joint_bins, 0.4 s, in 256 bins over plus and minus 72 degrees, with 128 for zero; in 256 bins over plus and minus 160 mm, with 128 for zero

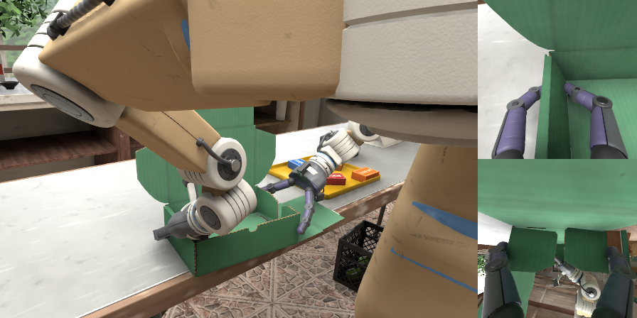R joints 72 36 -106 79 -16 26 -35, 441 -83 835, 8 83 -55, -100 9 0, 126, tips 0 -85 140, 0 87 139. L joints 85 10 -129 96 -33 -60 -114, 512 121 822, 79 -6 -61, -11 -99 -4, 18, tips 0 18 145, 0 -17 145. Torso joints 496. Base. Camera -18 402 1183, 73 -60 -32, -63 -78 4

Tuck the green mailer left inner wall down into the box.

128 128 128 128 128 128 128 255 128 128 128 128 128 128 130 131 138 130 114 134 131 0 128 113 119 128 147 113 128 128 128 128
